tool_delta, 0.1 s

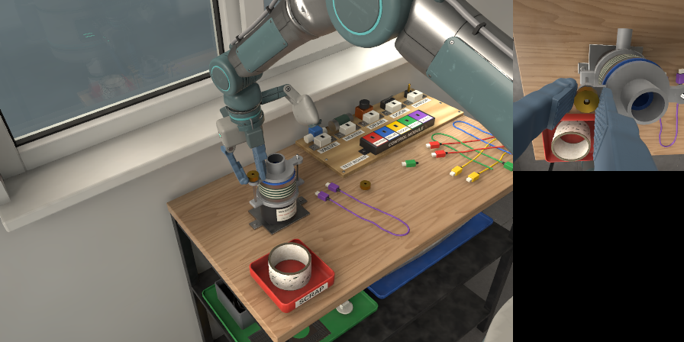R -45 634 812, 9 100 3, 94 -9 34, 25. Camera 783, -5 61 79, 100 8 0

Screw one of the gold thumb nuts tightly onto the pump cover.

R498501500500499513475
